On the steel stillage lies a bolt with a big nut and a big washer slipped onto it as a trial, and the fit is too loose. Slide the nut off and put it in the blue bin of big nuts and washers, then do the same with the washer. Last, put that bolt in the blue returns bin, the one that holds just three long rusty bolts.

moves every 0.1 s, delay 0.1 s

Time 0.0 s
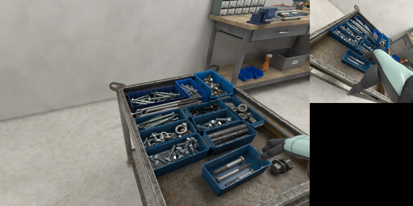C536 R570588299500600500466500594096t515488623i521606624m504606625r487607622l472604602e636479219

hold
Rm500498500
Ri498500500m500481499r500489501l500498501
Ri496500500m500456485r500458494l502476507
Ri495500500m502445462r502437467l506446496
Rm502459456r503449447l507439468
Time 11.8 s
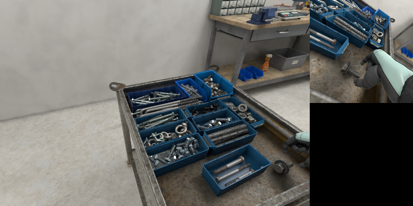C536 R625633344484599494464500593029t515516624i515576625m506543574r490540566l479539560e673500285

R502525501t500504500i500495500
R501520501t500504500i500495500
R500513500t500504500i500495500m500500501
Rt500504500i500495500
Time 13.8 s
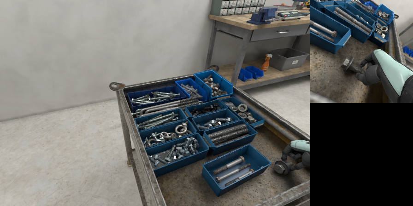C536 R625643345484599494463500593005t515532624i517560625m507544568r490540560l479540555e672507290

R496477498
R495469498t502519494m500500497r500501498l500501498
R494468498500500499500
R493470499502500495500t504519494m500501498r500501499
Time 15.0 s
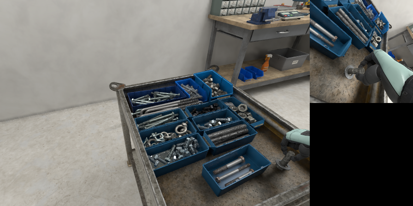C536 R620629345516599505463501593006t516532624i517560625m507545563r490542556l478542551e632499263

R488497503509500480500
R489498503508500481500
R491499502507500485500
R494499502505500488500
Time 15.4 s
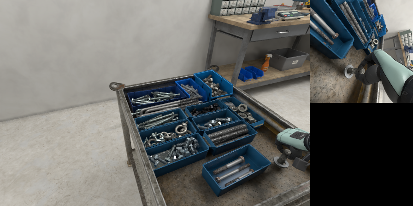C536 R617628346538592515463500593006t516532624i517560625m507545563r490542556l478542551e609513246

R496499501503500492500
hold
R499499500501499498500
hold
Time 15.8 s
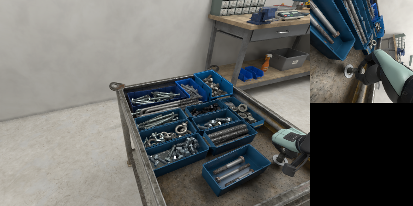C536 R615627347547586518463500593006t517532624i517560625m507545563r490542556l478542551e602521239

hold
R500500500
hold
R500504500499501502500
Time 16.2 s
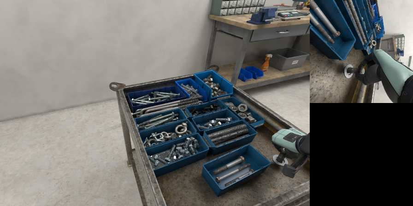C536 R615627347548586519462500593006t517532624i518560625m507545563r490542556l478542551e601521238

R501508500499501504500
R501509501
R500506500499500502500
hold
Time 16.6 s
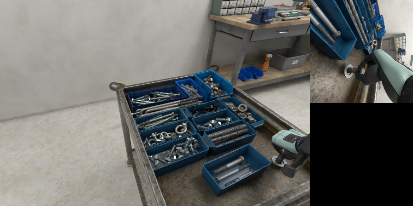C536 R616630347545587518463500593006t517532624i518560625m507545563r490542556l478542551e602521240

hold
hold
R501500500500500501500t501511497i500490497
Rt500501500i500499500
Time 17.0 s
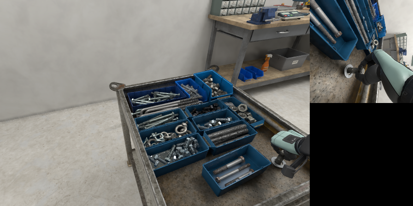C536 R615630347545588518463500593006t517532624i518560625m507545563r490542556l478542551e602521241

R501499500499500502500t500498500i500502500
R500499500499500502500t500496500i501504500
R500499500498500504500t499492499i500509499m500499502r500499502l500499501
R501500500498500506500t499480499i499521499m500499506r500499504l500499503
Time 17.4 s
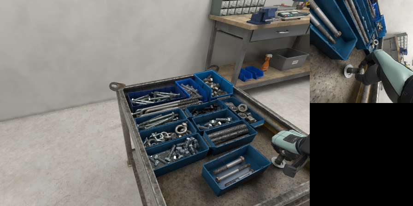C536 R616630347543588517463500593010t517529625i517563626m507545563r490542556l478542551e603520242

R502500501496500509500t499477500i499524500m500499508r500498508l501498506
R503501501495500512500i498518500m500499507l501499504
R504501502494500516500m500500505r500500504
R505501501493500518500m500500503r500500502l500500502
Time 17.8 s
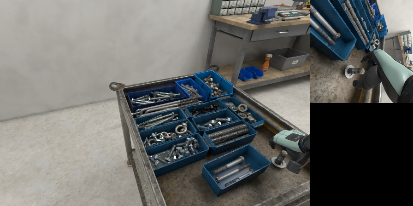C536 R616631347535592514463500593044t516507625i516587626m507543571r490540563l478540556e609514248

R505500502492500520500r500500502
R505499502492500520500m500500501
R505500502492500521500l500500502
R505500502492500521500r500500501
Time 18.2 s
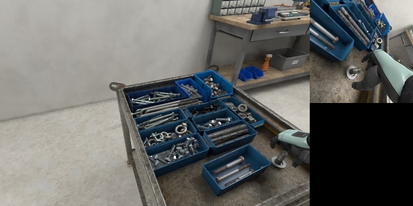C536 R617631347515599506463500593047t516504625i515589625m507543573r490540565l478540558e630502265

R505500502492500522500
R505500502492500522500l501499501
R505501502491500522500
R505502502491500522500
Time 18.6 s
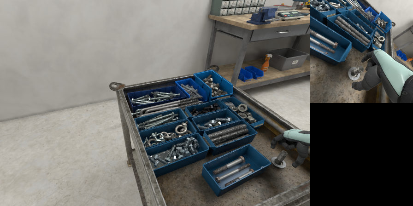C536 R617632347491600497463500593047t516504625i515589625m507543574r490540566l478540559e659499281

R505503503492500520500
R504504502493500518500
R503508502495500514500
R502510501496500510500
